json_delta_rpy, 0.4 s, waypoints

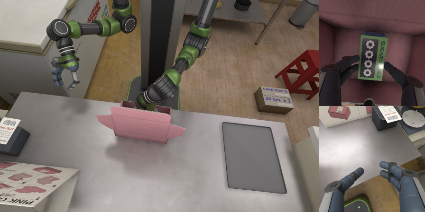R 438 -403 914, 52 -26 -81, -33 -94 8, 36, tips 0 -27 145, 12 26 147, -12 26 147. L 525 -20 835, 18 0 -98, -3 -100 0, 52, tips 0 34 145, 12 -35 147, -12 -35 147. Base. Camera 923 22 1624, -52 2 -85, -9 99 8

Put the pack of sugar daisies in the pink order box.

{"right": {"position": {"x": 0.0, "y": 0.4, "z": 0.2}, "rotation": {"roll": 0.0, "pitch": 0.2, "yaw": 0.3}, "grip": 0.20, "thumb": {"thumb_x": 0.0, "thumb_y": 5.0, "thumb_z": 0.0}, "index": {"index_x": 0.0, "index_y": -5.0, "index_z": 0.0}, "middle": {"middle_x": 0.0, "middle_y": -5.0, "middle_z": 0.0}}, "left": {"position": {"x": 0.0, "y": 0.3, "z": 0.1}, "grip": 0.41, "thumb": {"thumb_x": 0.0, "thumb_y": 1.0, "thumb_z": -0.1}, "index": {"index_x": 0.0, "index_y": -0.7, "index_z": 0.1}, "middle": {"middle_x": 0.0, "middle_y": -0.6, "middle_z": 0.0}}, "base": {"forward": 0.3, "left": 0.1, "turn_left": 0.0}}
